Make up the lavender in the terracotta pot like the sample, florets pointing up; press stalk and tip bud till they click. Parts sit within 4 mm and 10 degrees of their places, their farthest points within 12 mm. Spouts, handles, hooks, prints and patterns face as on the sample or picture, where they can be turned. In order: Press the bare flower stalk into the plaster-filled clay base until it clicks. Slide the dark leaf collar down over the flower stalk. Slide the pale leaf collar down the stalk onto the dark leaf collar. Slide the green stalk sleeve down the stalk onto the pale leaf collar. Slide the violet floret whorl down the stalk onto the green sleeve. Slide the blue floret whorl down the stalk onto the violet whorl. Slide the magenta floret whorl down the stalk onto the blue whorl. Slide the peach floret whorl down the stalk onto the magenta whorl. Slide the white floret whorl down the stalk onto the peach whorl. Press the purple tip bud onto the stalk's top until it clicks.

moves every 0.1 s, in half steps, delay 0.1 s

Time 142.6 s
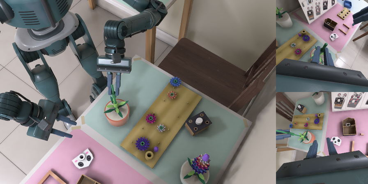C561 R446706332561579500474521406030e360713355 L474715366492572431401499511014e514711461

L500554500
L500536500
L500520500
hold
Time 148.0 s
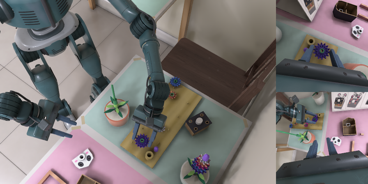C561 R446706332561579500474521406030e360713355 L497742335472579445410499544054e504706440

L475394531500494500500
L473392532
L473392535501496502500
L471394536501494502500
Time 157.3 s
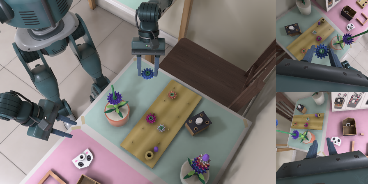C561 R446706332561579500474521406030e360713355 L502707382496584446400499506047e524698477

L423438452
L421446449
L422456451498502501500
L430470455498504501500
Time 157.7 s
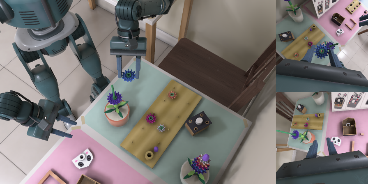C561 R446706332561579500474521406030e360713355 L484693371495584447400499508047e518691453

L444482465
L460492476500502500500
L476496485
L488498493
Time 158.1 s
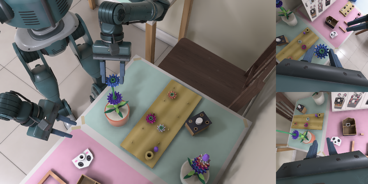C561 R446706332561579500474521406030e360713355 L475691366495585447400499509047e514688445

hold
hold
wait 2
L502504499
L502510499
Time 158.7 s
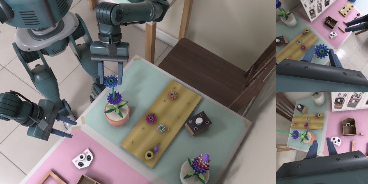C561 R446706332561579500474521406030e360713355 L474691365494584447400499509047e514688444

L502516499
L500520500
L498528501
L498538501
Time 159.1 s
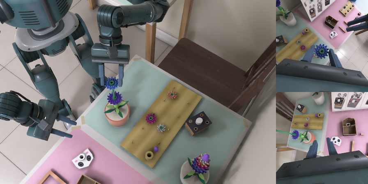C561 R446706332561579500474521406030e360713355 L474694365494584447400499509047e514690445

L500550500
L502562499
L500566500
L500562500
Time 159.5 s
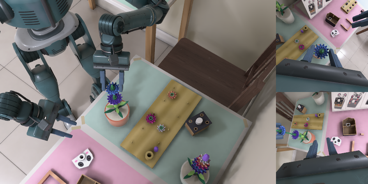C561 R446706332561579500474521406030e360713355 L474704365494584447400499509047e514695448

L500546500
L500530500
L500514500
L500506500
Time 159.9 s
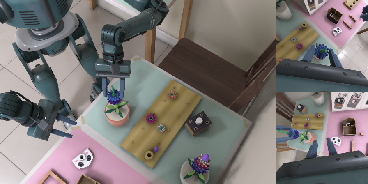C561 R446706332561579500474521406030e360713355 L474714365494584446400499509047e514700451

hold
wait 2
L500500500500500500511
hold
hold
